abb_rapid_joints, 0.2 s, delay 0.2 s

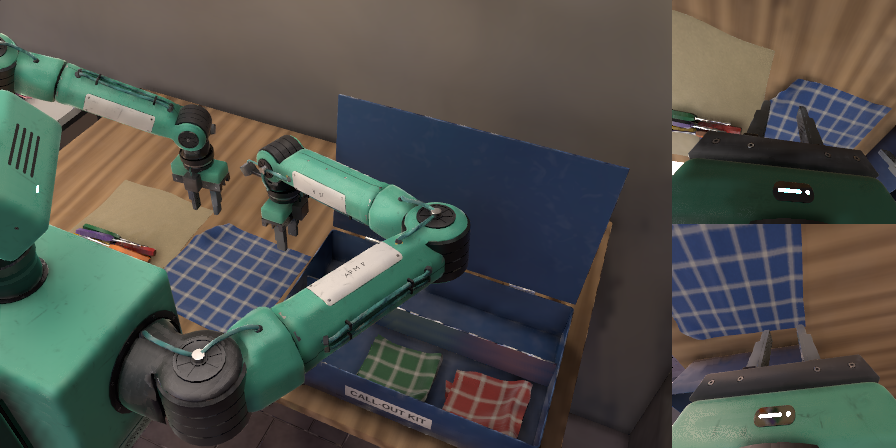R joints 90 28 -98 100 -92 83 -19, 572 -80 86, 1 -1 -100, 100 1 1, 37. L joints 107 29 -120 100 101 -66 72, 583 127 85, 0 -1 -100, 11 -99 1, 40. Torso joints 590. Base. Camera -251 -576 1041, 65 31 -69, 43 -90 1
T_ROB_R: MoveAbsJ [90.3,28.1,-97.8,99.7,-91.7,82.5,-18.6], vmax, fine, tool0;
T_ROB_R: g_MoveTo 37.1;
T_ROB_L: MoveAbsJ [106.8,29.0,-120.3,100.4,101.3,-65.7,71.5], vmax, fine, tool0;
T_ROB_L: g_MoveTo 39.9;
Set_torso [590.3];
Set_base [0.0,0.0,0.0];

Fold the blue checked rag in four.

T_ROB_R: MoveAbsJ [90.2,28.5,-97.8,102.0,-92.0,82.6,-16.6], vmax, fine, tool0;
T_ROB_R: g_MoveTo 37.0;
T_ROB_L: MoveAbsJ [106.3,30.0,-119.2,102.9,99.3,-66.4,59.2], vmax, fine, tool0;
Set_base [0.0,-0.1,0.0];
